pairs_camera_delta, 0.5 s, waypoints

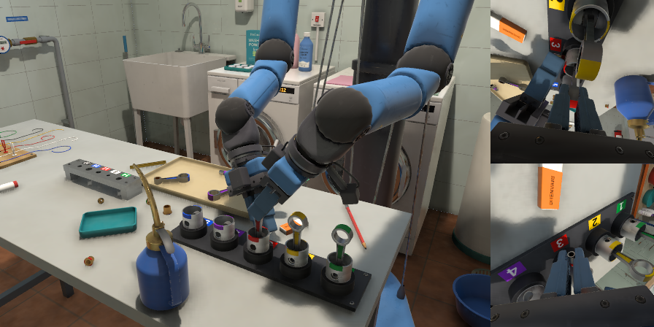R 37 118 722, 26 95 -20, 72 -33 -62, 11. L 26 76 664, -48 63 60, -52 35 -78, 14. Base. Camera 441, 0 -92 -40

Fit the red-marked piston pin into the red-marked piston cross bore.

R: position x=+0 y=+0 z=+0 rotation rx=+0.0 ry=+0.1 rz=+0.1 grip=+15 | L: position x=+0 y=+0 z=+0 rotation rx=+0.1 ry=+0.1 rz=-0.1 grip=-14
